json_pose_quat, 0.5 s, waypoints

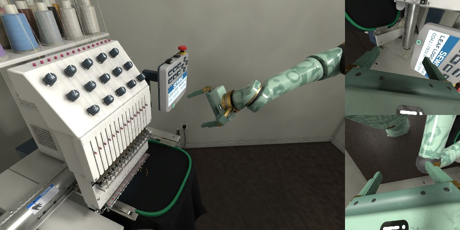R 282 46 1542, 0 0 -100, 0 100 0, 110. L 409 541 1214, 55 62 -56, 37 42 83, 110. Camera -179 690 1591, 83 -8 -55, -8 -100 2
{"right": {"position": [0.282, 0.046, 1.542], "rotation": [0.001, 0.000, -1.000, 0.000], "gripper": 0.110}, "left": {"position": [0.409, 0.541, 1.214], "rotation": [0.169, 0.313, 0.825, 0.440], "gripper": 0.110}}

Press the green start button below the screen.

{"done": true}
